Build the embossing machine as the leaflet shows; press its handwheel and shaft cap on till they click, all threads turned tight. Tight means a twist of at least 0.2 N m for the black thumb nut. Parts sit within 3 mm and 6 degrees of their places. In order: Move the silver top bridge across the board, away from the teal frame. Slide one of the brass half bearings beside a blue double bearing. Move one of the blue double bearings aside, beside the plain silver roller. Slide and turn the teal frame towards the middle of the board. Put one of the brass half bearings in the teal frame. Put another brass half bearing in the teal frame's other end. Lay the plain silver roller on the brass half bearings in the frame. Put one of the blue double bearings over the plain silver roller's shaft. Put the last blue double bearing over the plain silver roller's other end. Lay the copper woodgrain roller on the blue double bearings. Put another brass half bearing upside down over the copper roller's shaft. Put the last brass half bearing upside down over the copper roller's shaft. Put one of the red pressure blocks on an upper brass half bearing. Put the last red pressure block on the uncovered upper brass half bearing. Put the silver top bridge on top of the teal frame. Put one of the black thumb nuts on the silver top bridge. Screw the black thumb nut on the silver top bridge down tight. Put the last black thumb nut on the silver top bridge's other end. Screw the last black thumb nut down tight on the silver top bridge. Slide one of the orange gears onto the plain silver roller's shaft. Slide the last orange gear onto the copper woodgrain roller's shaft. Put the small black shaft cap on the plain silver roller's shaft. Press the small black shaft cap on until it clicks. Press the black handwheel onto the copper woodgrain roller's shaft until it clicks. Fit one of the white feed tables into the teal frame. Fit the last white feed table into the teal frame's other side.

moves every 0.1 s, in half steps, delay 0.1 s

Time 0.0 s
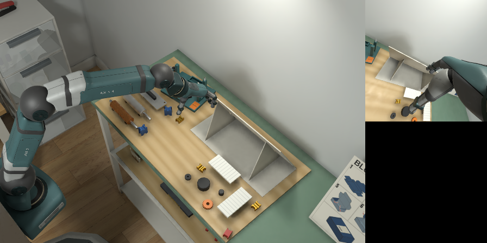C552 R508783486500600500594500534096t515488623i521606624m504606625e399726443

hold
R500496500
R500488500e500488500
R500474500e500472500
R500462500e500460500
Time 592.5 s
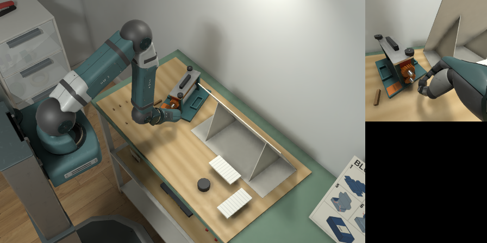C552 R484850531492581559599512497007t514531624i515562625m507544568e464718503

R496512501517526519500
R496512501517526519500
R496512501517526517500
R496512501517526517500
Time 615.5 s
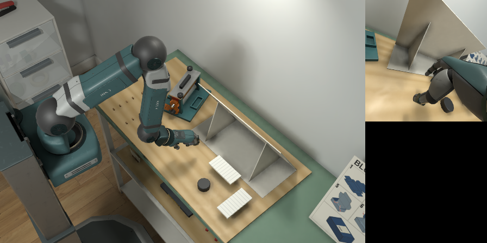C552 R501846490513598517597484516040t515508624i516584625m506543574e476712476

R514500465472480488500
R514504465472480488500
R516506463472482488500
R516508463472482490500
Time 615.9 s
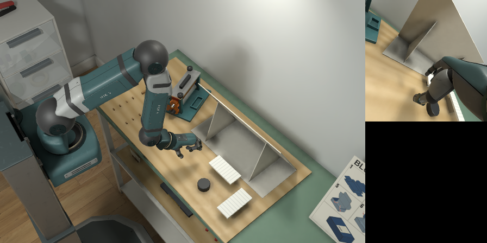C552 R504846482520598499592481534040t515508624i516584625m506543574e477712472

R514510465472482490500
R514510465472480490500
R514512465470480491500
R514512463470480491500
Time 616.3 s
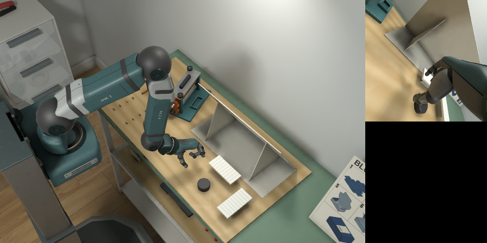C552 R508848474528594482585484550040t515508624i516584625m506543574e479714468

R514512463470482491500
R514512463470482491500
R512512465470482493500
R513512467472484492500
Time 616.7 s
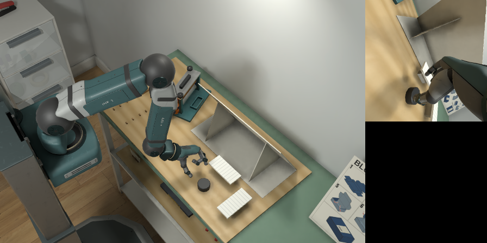C552 R511850466538587467576491564040t515508624i516584625m506543574e482717464

R512510472477486494500
R506508477481490497500
R504504485489494498500
R501502496496498499500
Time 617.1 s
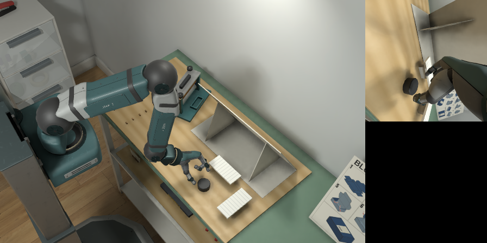C552 R513852460544579458570500572040t515508624i516584625m506543574e483720461

hold
R500500500
hold
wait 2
R504512497
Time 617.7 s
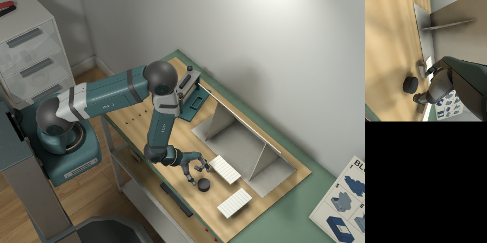C552 R513852460544579457569500572040t515508624i516584625m506543574e483721461

R505528493500502500500
R507536491
R509538490500502500500
R507532493500502500500
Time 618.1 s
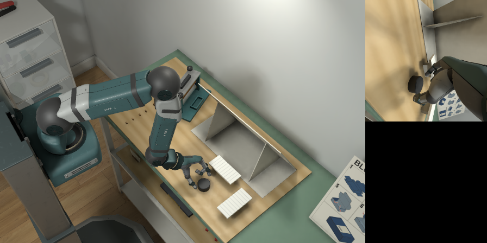C552 R514858459544579457570500571040t515508624i516584625m506543574e485726460

R505524493500502500500
R501512496
hold
R500500500
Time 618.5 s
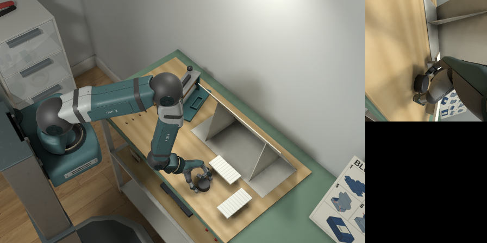C552 R515862457543579456571500570040t515508624i516584625m506543574e487731459

Rt500507500i500495500
hold
Ri500495500
Rt500504500i500495500
Rt500503500i500495500
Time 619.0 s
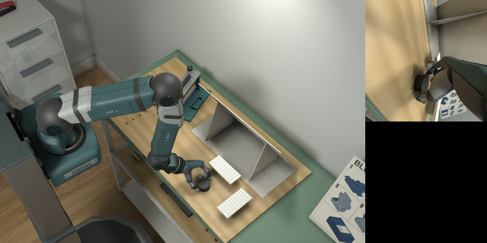C552 R515862457543579456571500570031t515515624i516579625m506543574e487731459

Rt500503500i499500500
Rt500502500i500498500
Rt501506499i501493499m500500498
Rt501509499i501489498m500500497
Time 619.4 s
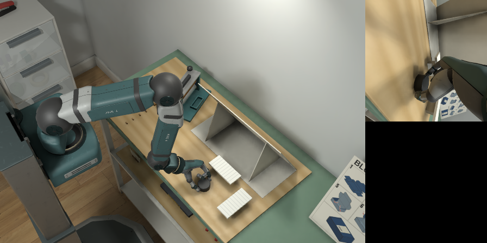C552 R515862457543579456571500570030t515516624i515578626m506543574e487731459

Rm500500497
Rt500511499i500489499m500500497
Ri501490499m500500497
Rm500500497
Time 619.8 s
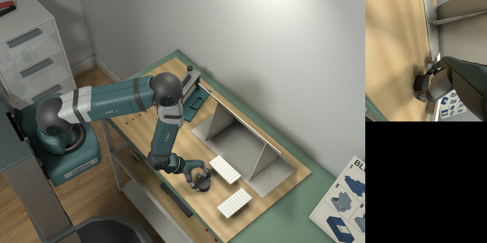C552 R515862457543579456571500570028t515517624i515576625m506543570e487731459

Rm500500497
hold
R500494500m500500497
R498482502502502500500
R497472507506504501500m500500497
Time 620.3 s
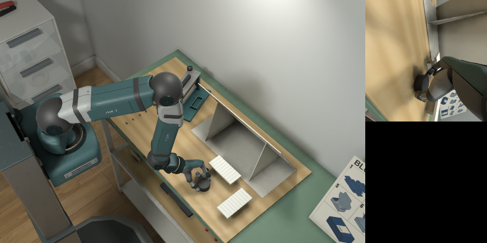C552 R515861457543579456571500570028t515517624i516576625m506543566e487730459

R496470513511506502500
R491474520517510503500
R488480528525514504500m500501499
R486486535530518507500
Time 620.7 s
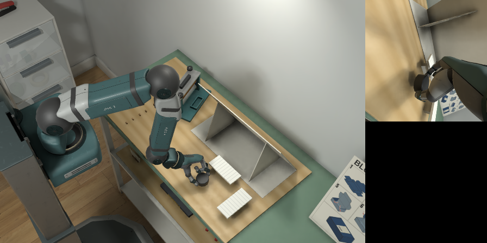C552 R514856461540583462575495566028t515517624i516576625m506543563e485724460

R482490539532520509500
R482492539532520509500
R482492539532520509500
R482492539532520509500
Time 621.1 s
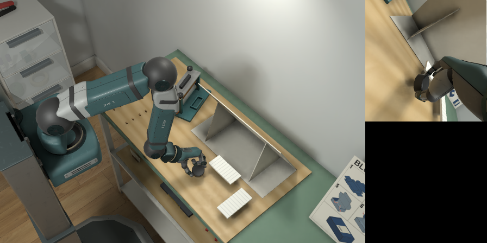C552 R510854469530593477584486552028t515517624i516576625m506544563e483721465

R482494539532520509500
R482494539532520509500
R482494539532520511500
R482494539532520511500
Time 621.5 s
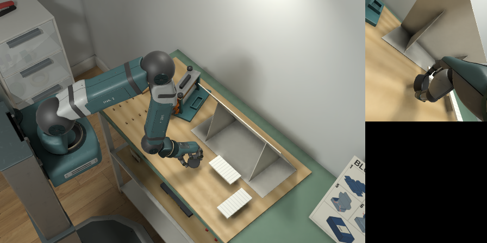C552 R506853478522598496592481535028t515517624i516576625m506544563e481719469

R482494539532520511500
R482494539530520511500
R482496539531520513500
R480496538531520513500
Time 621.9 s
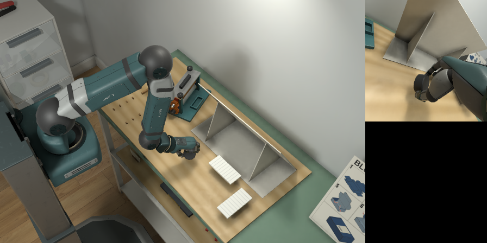C552 R502852487515598515597483516028t515517624i516576625m506544563e480718474

R480496538531520513500
R482496539529520513500
R482496539529520515500
R480496540529520515500
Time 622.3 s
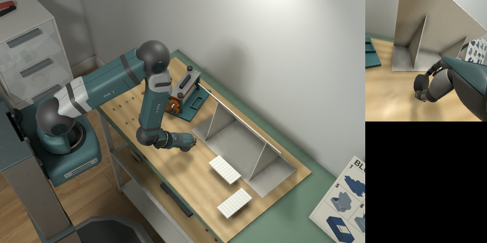C552 R498851496509594534600491498028t515517624i516576625m506544563e478718479

R480496540529520515500
R480496540527520516500
R480496540527520516500
R480498540525518516500
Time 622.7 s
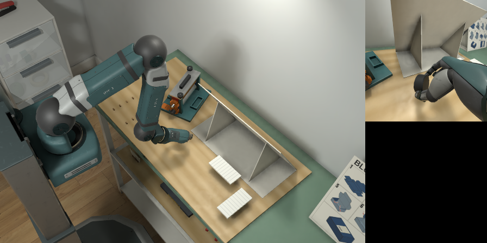C552 R494850505505585552598504483028t515517624i516576625m506544563e475718485

R480498540525518518500
R480498540525520518500
R480496540525520518500
R481496542525518518500
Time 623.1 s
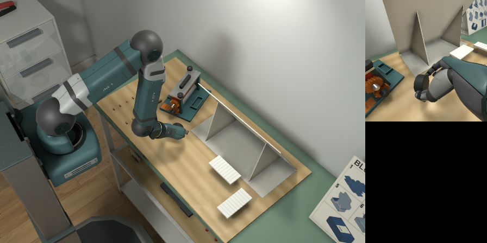C552 R490849514503575566594521471028t515517624i516576625m506544563e472719491

R481496542523518518500
R478498540524518520500
R478498540524520520500
R479498542522518521500
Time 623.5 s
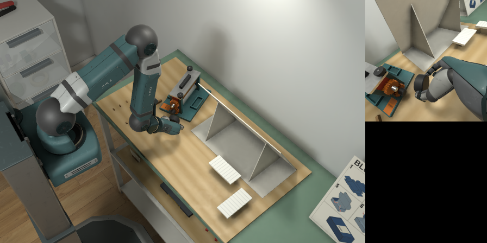C552 R486848523504563578585539464028t515517624i516576625m506544563e468719498

R481498542520518521500
R484498537517516517500
R489498532514512514500
R494498525510508511500
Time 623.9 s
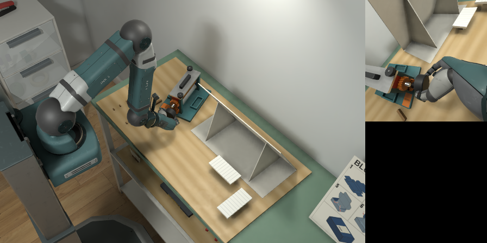C552 R482847531507552585574555461028t515517624i516576625m506544563e464719503

R499498518
R502498512503502504500
R501500506500500502500
Rt502510499m500501500
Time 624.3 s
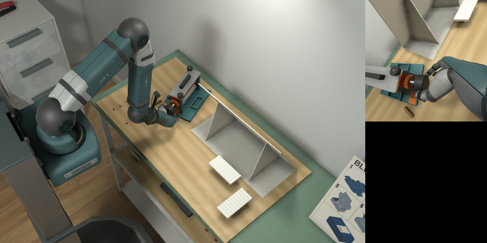C552 R482847535507550587570559460028t515517624i516576625m506544563e462718505

hold
hold
hold
hold
